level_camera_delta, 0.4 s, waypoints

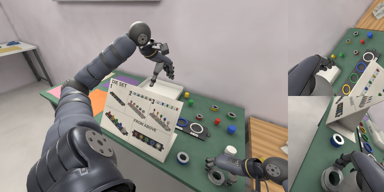R 307 585 238, 0 100 0, -68 0 73, 55, tips 15 13 124, 23 82 125, 6 82 125, -10 40 66, -21 39 60. L 80 279 500, 0 100 0, -82 0 -57, 96, tips 15 12 123, 21 -106 124, 4 -106 125, -13 -107 122, -28 -104 102. Base. Head 55 36. Camera 612, 0 59 81, 100 0 0

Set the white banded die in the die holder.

R500500499500500500482t501521497i500489499m500489498r500500497l501500497 L500500500
